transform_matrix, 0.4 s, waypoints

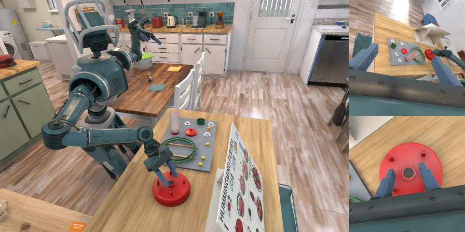R 451 -506 65, 49 -33 -81, -57 -82 -1, 49. L 293 244 439, 71 -59 -38, -49 -80 34, 110. Base. Camera 542 -1076 718, -9 84 -53, 100 8 -4
right matrix: 0.661 -0.571 0.487 0.451 -0.466 -0.821 -0.330 -0.506 0.588 -0.009 -0.809 0.065; gripper: 0.049
left matrix: 0.512 -0.488 0.707 0.293 0.055 -0.803 -0.594 0.244 0.857 0.343 -0.384 0.439; gripper: 0.110
base: 0.000 0.000 0.000

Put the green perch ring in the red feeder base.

right matrix: 0.771 -0.388 0.505 0.456 -0.323 -0.922 -0.214 -0.466 0.548 0.002 -0.836 0.085
